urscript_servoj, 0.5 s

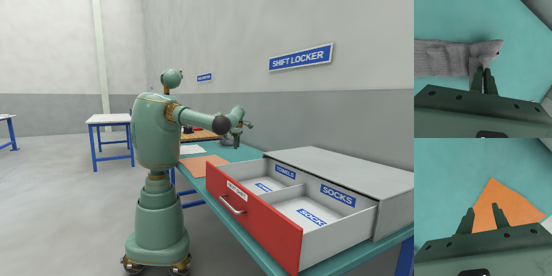R joints 78 68 -64 117 128 -123 -44, 430 -334 962, 0 0 -100, -73 -69 0, 40. L joints 70 20 -39 56 96 -106 58, 659 183 891, 14 -38 -91, 6 -92 39, 6. Torso joints 288. Base. Camera -241 -1339 1265, 41 89 -21, 91 -42 1
servoj([1.3643, 1.1919, -1.1199, 2.0468, 2.2338, -2.1384, -0.7687]) # right
rq_move(161) # right
servoj([1.2191, 0.3455, -0.6752, 0.9767, 1.6703, -1.8436, 1.0085]) # left
rq_move(241) # left
set_torso([0.288])
set_base([0.000, 0.000, 0.0000])

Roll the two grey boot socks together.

servoj([1.0887, 0.4229, -0.4912, 0.8771, 1.8024, -1.6841, 0.8069]) # left
rq_move(250) # left
set_base([0.000, 0.000, 0.0001])
